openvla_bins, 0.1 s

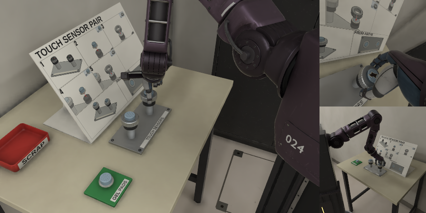R -35 -38 912, 0 78 63, -8 -63 77, 57, tips 12 5 105, 20 74 105, 5 74 106, -8 35 47, -18 34 43. Base. Camera 630, 0 -77 -63

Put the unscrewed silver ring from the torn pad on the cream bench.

128 127 128 128 162 156 196 128 130 128 128 125 128 128 126 128 128 128 128 128 128 128 128 128 128
